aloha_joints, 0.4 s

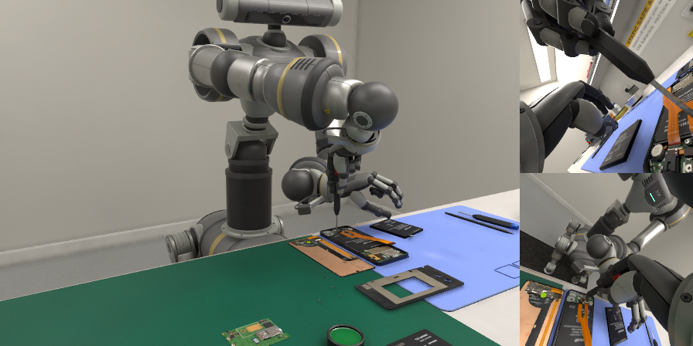R joints 112 18 -100 42 130 -111 -134, 675 -138 96, -12 10 -99, -93 33 14, 0, tips 13 34 104, 22 47 106, 5 46 105, -8 36 47, -19 35 43. L joints 54 -11 -52 72 -76 -88 76, 704 -29 50, 63 53 -56, -52 -25 -82, 19, tips 13 -24 104, 20 -55 105, 6 -55 105, -8 -34 56, -18 -32 50. Torso joints 163. Camera 1250 -618 298, -86 46 -23, 48 88 0
[0.939, -0.196, -0.909, 1.249, -1.330, -1.540, 1.320, 0.23, 0.013, -0.024, 0.104, 0.020, -0.055, 0.105, 0.006, -0.055, 0.105, -0.008, -0.034, 0.056, -0.018, -0.032, 0.050, 1.946, 0.314, -1.741, 0.729, 2.260, -1.938, -2.341, 0.00, 0.013, 0.034, 0.104, 0.022, 0.047, 0.106, 0.005, 0.046, 0.105, -0.008, 0.036, 0.047, -0.019, 0.035, 0.043, 0.163]

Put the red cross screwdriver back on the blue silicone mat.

[0.940, -0.197, -0.909, 1.247, -1.330, -1.540, 1.320, 0.23, 0.013, -0.023, 0.104, 0.021, -0.055, 0.105, 0.006, -0.055, 0.105, -0.008, -0.034, 0.055, -0.018, -0.032, 0.050, 1.938, 0.359, -1.718, 0.782, 2.282, -1.878, -2.250, 0.00, 0.014, 0.046, 0.099, 0.019, 0.037, 0.102, 0.004, 0.040, 0.102, -0.008, 0.036, 0.047, -0.018, 0.035, 0.043, 0.162]
